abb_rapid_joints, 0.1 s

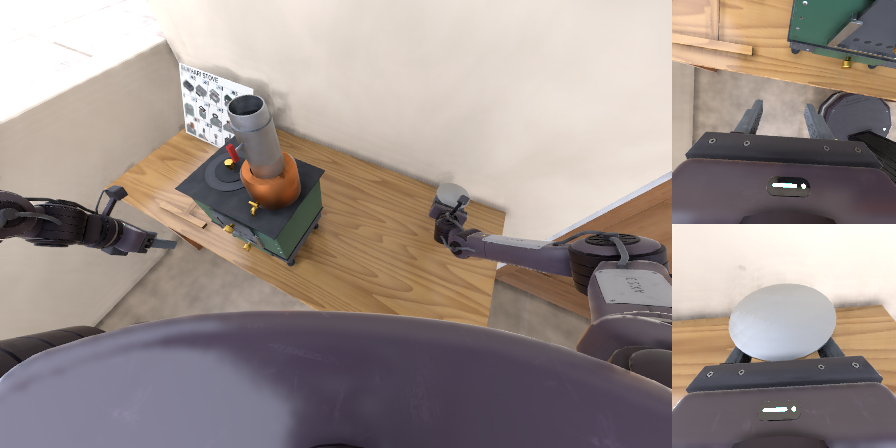R joints 55 44 -115 66 25 -47 -70, 634 -397 73, 83 -37 -41, -41 -91 0, 77. L joints 108 111 -118 111 -62 -3 68, 365 485 220, 32 -12 -94, -34 -94 0, 60. Torso joints 728. Base. Camera 122 4 762, 50 2 -87, 4 -100 0
T_ROB_R: MoveAbsJ [55.0,44.2,-114.6,66.1,24.5,-46.5,-70.4], vmax, fine, tool0;
T_ROB_R: g_MoveTo 76.8;
T_ROB_L: MoveAbsJ [107.7,110.7,-117.9,110.6,-62.4,-2.6,68.4], vmax, fine, tool0;
T_ROB_L: g_MoveTo 59.8;
Set_torso [728.0];
Set_base [0.0,0.0,0.0];

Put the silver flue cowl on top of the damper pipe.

T_ROB_R: MoveAbsJ [59.5,50.0,-116.1,76.1,26.2,-47.0,-75.4], vmax, fine, tool0;
T_ROB_R: g_MoveTo 63.9;
T_ROB_L: MoveAbsJ [107.7,110.8,-117.9,110.6,-62.4,-2.6,68.3], vmax, fine, tool0;
Set_base [0.0,0.1,0.0];
